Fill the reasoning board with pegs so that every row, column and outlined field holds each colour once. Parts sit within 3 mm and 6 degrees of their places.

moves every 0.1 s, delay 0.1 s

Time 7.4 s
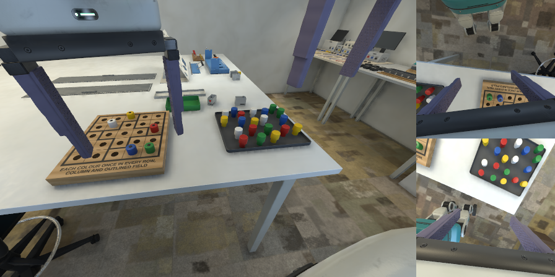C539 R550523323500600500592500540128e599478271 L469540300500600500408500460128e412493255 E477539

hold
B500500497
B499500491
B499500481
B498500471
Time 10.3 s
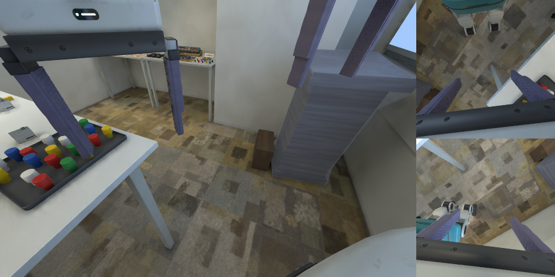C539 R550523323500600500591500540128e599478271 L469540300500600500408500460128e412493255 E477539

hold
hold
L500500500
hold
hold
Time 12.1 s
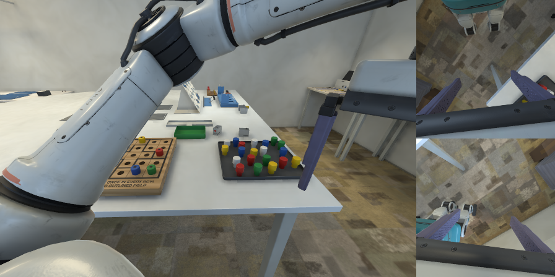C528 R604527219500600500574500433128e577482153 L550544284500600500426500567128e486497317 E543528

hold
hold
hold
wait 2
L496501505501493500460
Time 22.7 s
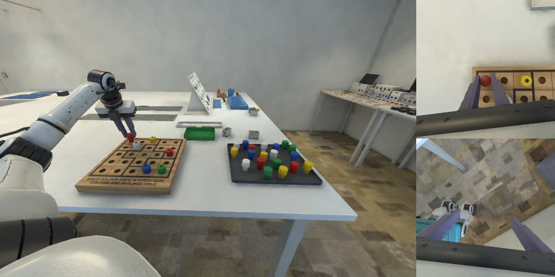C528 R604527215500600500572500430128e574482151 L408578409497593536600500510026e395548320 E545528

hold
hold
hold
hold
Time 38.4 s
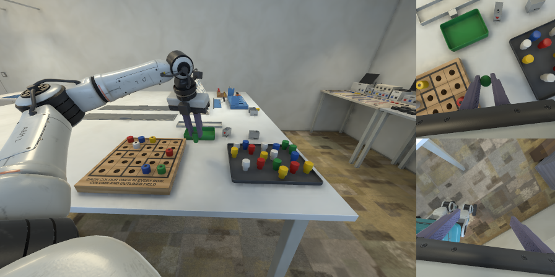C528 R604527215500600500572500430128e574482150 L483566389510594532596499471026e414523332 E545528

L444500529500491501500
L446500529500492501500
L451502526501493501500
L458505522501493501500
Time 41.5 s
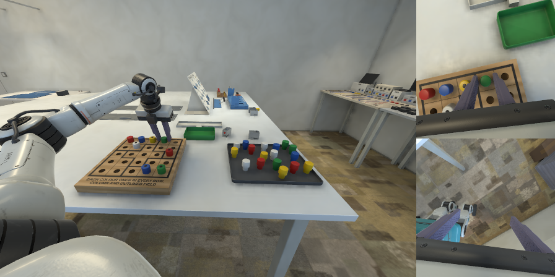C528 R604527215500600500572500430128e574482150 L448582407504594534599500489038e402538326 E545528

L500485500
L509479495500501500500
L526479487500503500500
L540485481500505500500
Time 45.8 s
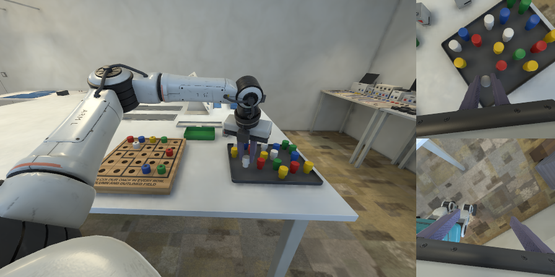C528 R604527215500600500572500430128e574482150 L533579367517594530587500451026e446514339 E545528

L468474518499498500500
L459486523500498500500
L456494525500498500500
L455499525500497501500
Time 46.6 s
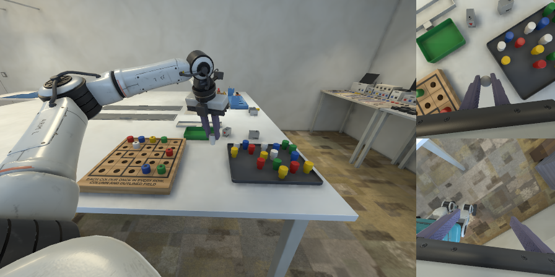C528 R604527215500600500572500430128e574482150 L498566386516594531590499456026e420521335 E545528

L455500525500497501500
L455500525500498500500
L455501525501498500500
L457502524501497501500
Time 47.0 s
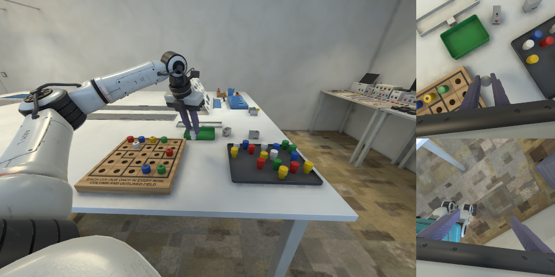C528 R604527215500600500572500430128e574482150 L481566396515594531591499458026e413526333 E545528

L461504523
L469507518500498500500
L479509512
L489508506
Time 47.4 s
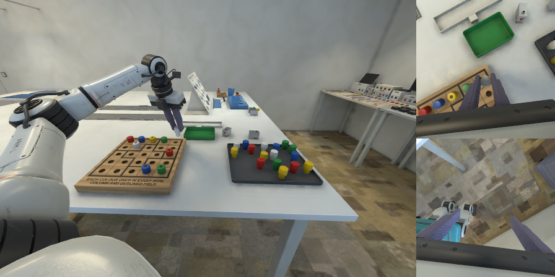C528 R604527215500600500572500430128e574482150 L464568405514594531592499461026e408531331 E545528

L497504502
hold
hold
hold
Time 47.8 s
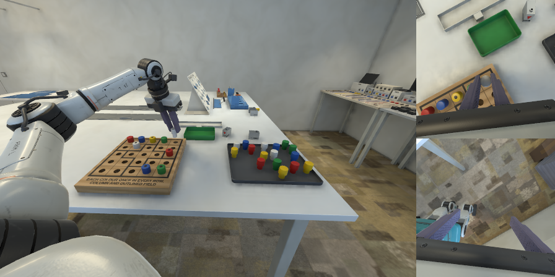C528 R604527215500600500572500430128e574482150 L461570407514594532592500462026e407532330 E545528

L500507499
L500513499
L500514500
L500512500
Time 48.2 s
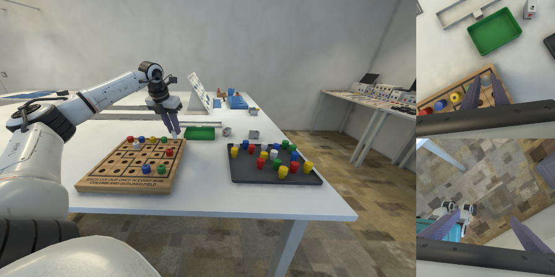C528 R604527215500600500572500430128e574482150 L461573407513594532592500462026e407533330 E545528

L500509500
L500507500
L500507500
L500508500
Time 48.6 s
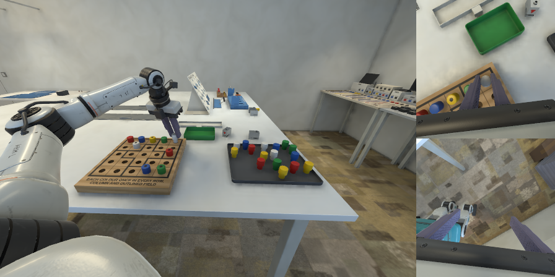C528 R604527215500600500572500430128e574482150 L461577407514594532592500462026e406534329 E545528

L500509500
L500510500
L500507500
hold
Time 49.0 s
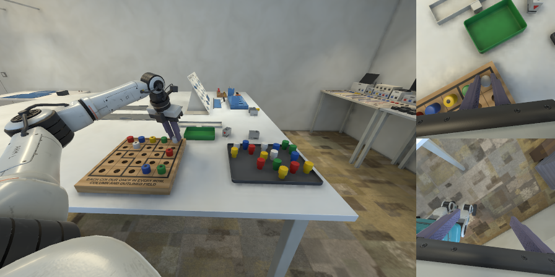C528 R604527215500600500572500430128e574482150 L461582407514594532592500462026e405536329 E545528

hold
L500501500500500500512
hold
hold
hold
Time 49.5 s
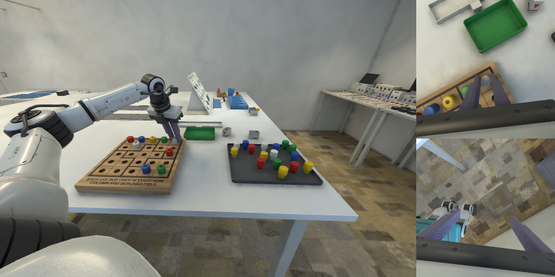C528 R604527215500600500572500430128e574482150 L461582407513594532592500462029e405536329 E545528

hold
hold
L500494500
L500484500
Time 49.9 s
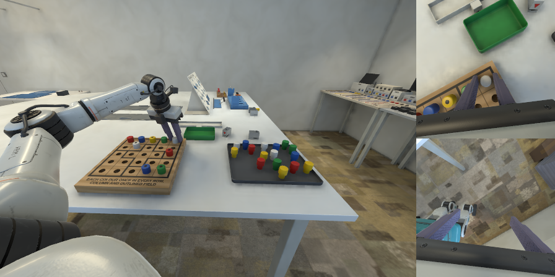C528 R604527215500600500572500430128e574482150 L461582407513594532592500462038e405536329 E545528

L510478496e506489503
L527479489500501500500e511482505
L540485482500502501500e515482507
L547492479500503501500
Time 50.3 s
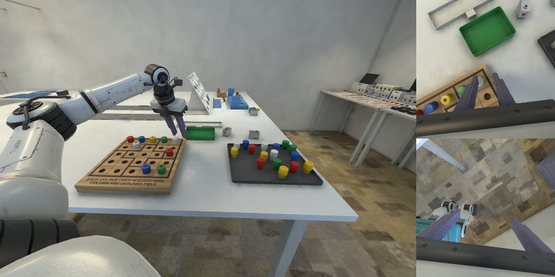C528 R604527215500600500572500430128e574481150 L469573404514594532592500461038e408531330 E545528

L549498478500503500500
L549500478500503499500
L550500478
L550500478499502500500
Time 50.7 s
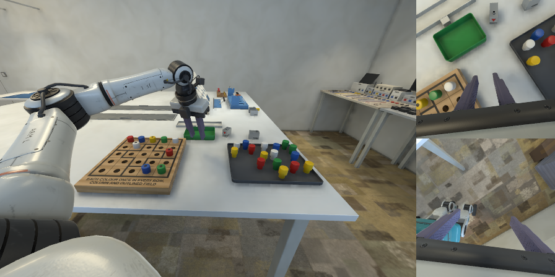C528 R604526215500600500572500430128e574482150 L490572394515594531590500457038e416525334 E545528

L550500478499503500500e530481507
L550500478500503499500
L549499478500503499500
L549500478500503500500
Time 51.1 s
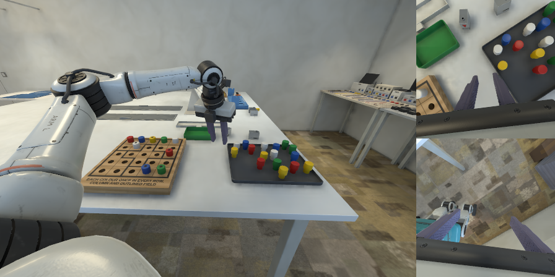C528 R604527215500600500572500430128e574482150 L512572384516594531589500454038e429518337 E545528

L550500478500503500500
L550500478500503499500
L548501479500503499500
L545504480e538493497
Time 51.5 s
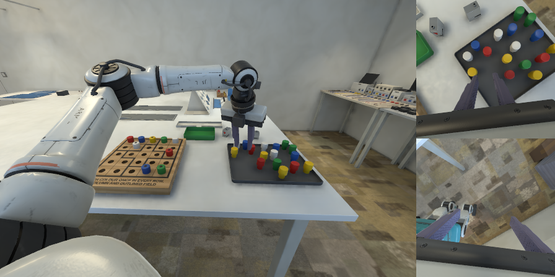C528 R604527215500600500572500430128e574482150 L533572375517594530587500450038e446513339 E545528

L536508484500502499500e531495497
L523511490
L511510495
hold
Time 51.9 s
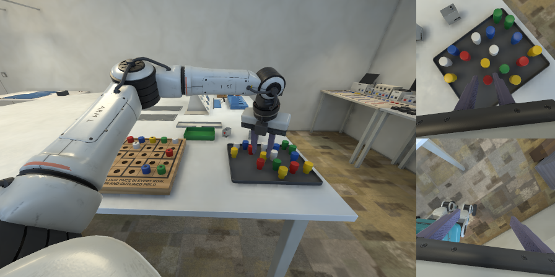C528 R604527215500600500572500430128e574482150 L547577369518594529586500448038e461512338 E545528

hold
hold
hold
L500510500
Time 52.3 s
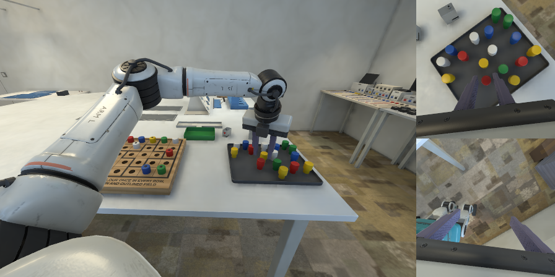C528 R604527215500600500572500430128e574482150 L547577369518594529586500448038e461512338 E545528

L500519500
L500519501
L500513500
L500507499
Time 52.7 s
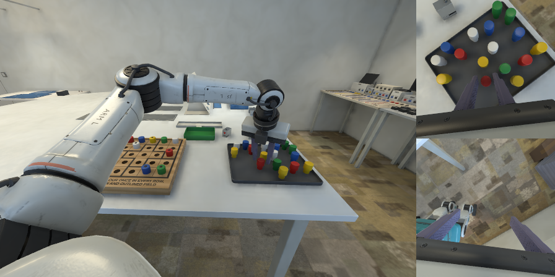C528 R604527215500600500572500430128e574482150 L547583369518594529586500448038e461514339 E545528

hold
hold
L500500500500500500479
hold
hold
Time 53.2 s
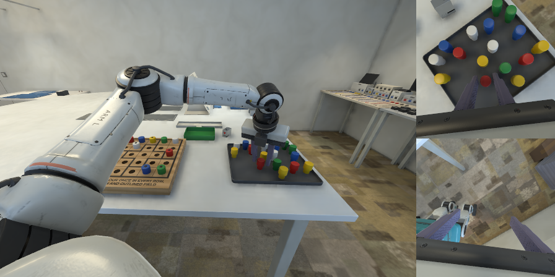C528 R604527215500600500572500430128e574482150 L547585369518594529586500448036e461515339 E545528

hold
L500498500
L500490500
L498479501
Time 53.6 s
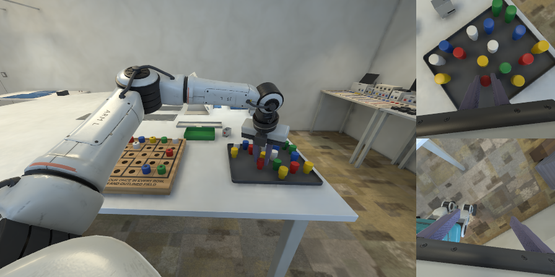C528 R604527215500600500572500430128e574482150 L547584369518594529586500448026e461515339 E545528

L490467502
L479460505500498501500
L461468509500495501500
L446482513500493500500
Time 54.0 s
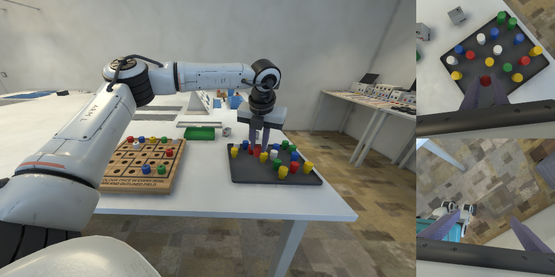C528 R604527215500600500572500430128e574482150 L541569370517594530587500450026e457511338 E545528

L438493515500493500500e448505498
L437499515499492501500e450509496
L438500514499492501500e452514494
L438500514500492501500
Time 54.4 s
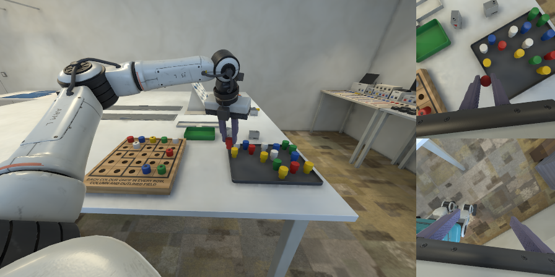C528 R604527215500600500572500430128e574482150 L514566376514594531592499460026e435513337 E545528

L437501515500492501500
L438501515500492501500
L438500515500492501500
L438500515500492501500
